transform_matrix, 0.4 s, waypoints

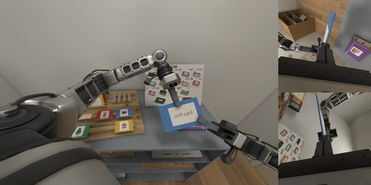R 441 2 191, -22 93 30, -68 -37 63, 1. L 425 99 233, -28 -66 -70, 69 37 -63, 1. Base. Camera 108 53 504, 63 49 -60, 62 -79 0
right matrix: -0.696 -0.682 -0.223 0.441 0.067 -0.372 0.926 0.002 -0.715 0.630 0.304 0.191; gripper: 0.001
left matrix: -0.674 0.685 -0.276 0.425 0.650 0.373 -0.662 0.099 -0.351 -0.625 -0.697 0.233; gripper: 0.001
base: 0.000 0.000 0.000

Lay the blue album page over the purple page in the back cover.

right matrix: -0.698 -0.681 -0.222 0.441 0.066 -0.369 0.927 0.002 -0.713 0.633 0.302 0.191; gripper: 0.000
left matrix: -0.673 0.685 -0.277 0.425 0.653 0.375 -0.658 0.099 -0.347 -0.624 -0.700 0.233; gripper: 0.030
